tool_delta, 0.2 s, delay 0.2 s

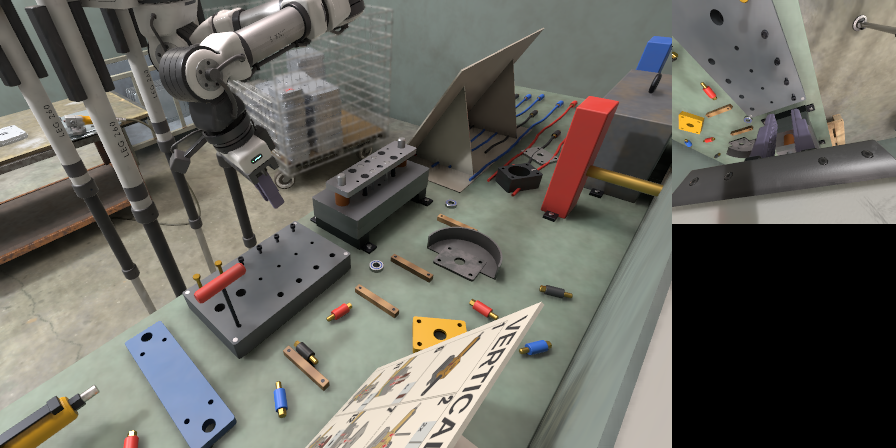R -127 351 526, 28 95 15, -59 5 80, 22. Base. Camera 1343, -3 62 78, 100 5 0

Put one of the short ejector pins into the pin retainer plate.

R574493486492529484500 B500500500
